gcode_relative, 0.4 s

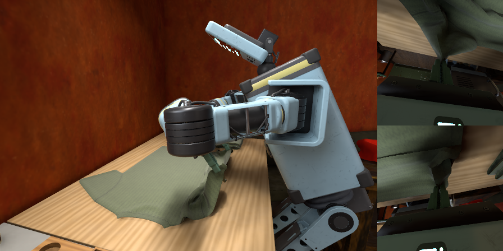R 277 -221 57, -59 0 -80, 0 -100 0, 4. L 257 233 127, -59 1 -81, -1 -100 0, 4. Base. Camera 145 919 427, 29 -93 -21, -95 -30 1

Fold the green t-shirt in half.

T1 G91 G1 X17.6 Y0.9 Z6.0 A0.0 B4.4 C0.0 S2.8
T2 G91 G1 X31.4 Y-1.7 Z14.9 A0.1 B0.2 C0.0 S2.5
